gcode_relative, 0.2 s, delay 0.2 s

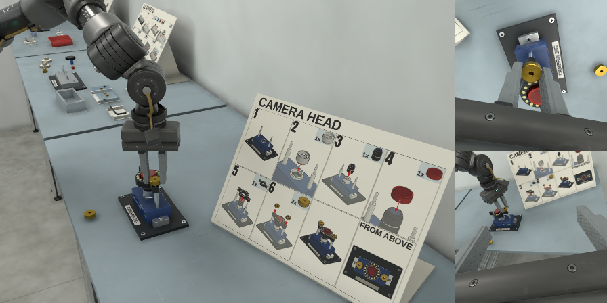R 512 -339 1173, 59 75 -30, 77 -64 -6, 110. L 617 70 937, 0 1 -100, -99 -13 0, 23. Camera 889 -715 1414, -13 88 -45, 99 15 0

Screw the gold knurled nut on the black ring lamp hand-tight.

T1 G91 G1 X-0.1 Y-0.3 Z0.0
T2 G91 G1 X0.6 Y-0.7 Z0.0 A0.1 B0.1 C23.5 S38.4
